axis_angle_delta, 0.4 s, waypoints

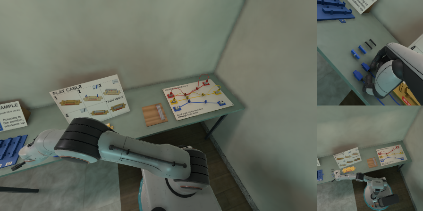R 436 663 798, 0 1 -100, 95 30 1, 11, tips 25 43 154, 25 90 157, 9 62 105, -14 57 94, -30 55 84. Base. Camera 13 136 1580, 59 -18 -78, -29 -96 0

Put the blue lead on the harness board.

position: 0.0 0.0 0.0; gripper: 0.1; thumb: 0.0 0.5 0.0; index: 0.1 -0.9 0.0; middle: 0.0 0.0 0.0; ring: 0.0 0.0 0.0; little: 0.0 0.0 0.0
base: 0.0 0.0 0.0
